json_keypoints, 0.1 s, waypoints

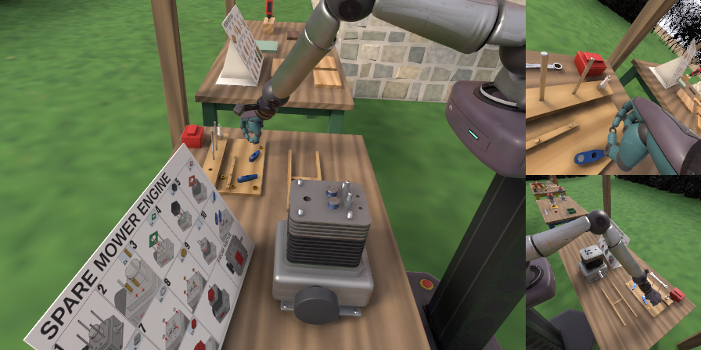R 616 -291 48, 0 0 -100, 57 -82 0, 3, tips 18 33 106, 18 59 108, 7 45 63, -10 42 56, -22 41 51. Base. Camera 527 687 628, 4 -81 -59, -100 -6 3
{"arm": {"points": [615.6, -290.8, 167.8, 609.1, -281.2, 47.8, 622.5, -300.4, 47.9], "thumb": [17.6, 33.4, 106.2], "index": [18.2, 58.9, 107.7], "middle": [6.7, 44.8, 62.6], "ring": [-9.7, 42.2, 56.1], "little": [-21.7, 41.4, 50.9]}, "base": [0.0, 0.0, 0.000]}

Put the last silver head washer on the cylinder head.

{"arm": {"points": [577.7, -243.9, 190.3, 570.6, -236.9, 70.3, 585.0, -250.7, 70.3], "thumb": [17.9, 38.3, 103.3], "index": [19.3, 53.2, 105.0], "middle": [6.7, 44.3, 63.2], "ring": [-9.9, 42.0, 56.2], "little": [-21.0, 40.6, 51.5]}, "base": [0.8, 0.3, 0.000]}
